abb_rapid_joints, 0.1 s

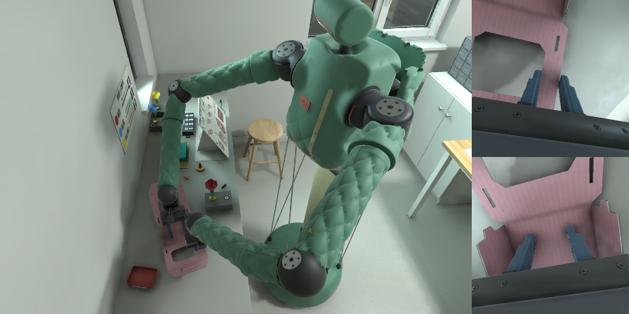R joints 62 43 -99 96 74 -47 -26, 715 -143 16, 6 34 -94, 99 -16 0, 50. L joints 78 26 -116 99 75 -54 -21, 667 -5 59, -3 -14 -99, -99 17 0, 29. Torso joints 912. Base. Camera 883 675 1244, -36 -62 -69, -86 51 -1
T_ROB_R: MoveAbsJ [62.4,42.8,-99.2,95.6,74.2,-46.5,-25.9], vmax, fine, tool0;
T_ROB_R: g_MoveTo 49.7;
T_ROB_L: MoveAbsJ [77.8,25.7,-116.2,99.2,74.9,-53.6,-20.6], vmax, fine, tool0;
T_ROB_L: g_MoveTo 28.7;
Set_torso [911.7];
Set_base [0.0,0.0,0.0];

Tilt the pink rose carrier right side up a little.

T_ROB_R: MoveAbsJ [62.2,42.7,-99.3,95.3,74.2,-46.4,-26.0], vmax, fine, tool0;
T_ROB_L: MoveAbsJ [77.8,25.6,-116.2,99.0,75.1,-53.8,-20.6], vmax, fine, tool0;
T_ROB_L: g_MoveTo 19.2;
Set_base [0.0,0.1,0.0];
